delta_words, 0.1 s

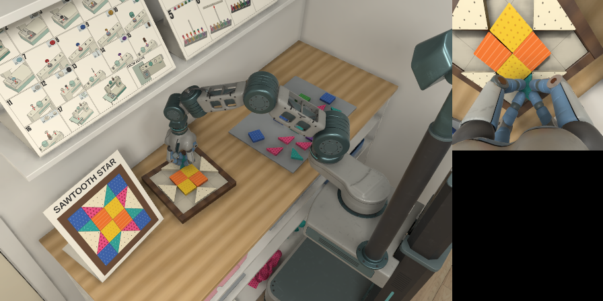R -165 1179 970, 0 100 0, -66 0 76, 16, tips 0 -18 157, 18 0 157, 0 17 157, -19 0 157. Base. Camera 1229, 0 76 65, 100 1 0

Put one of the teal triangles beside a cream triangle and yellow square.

R right 0 open 9t500496500i505500501m500506500r497500500 B500500500
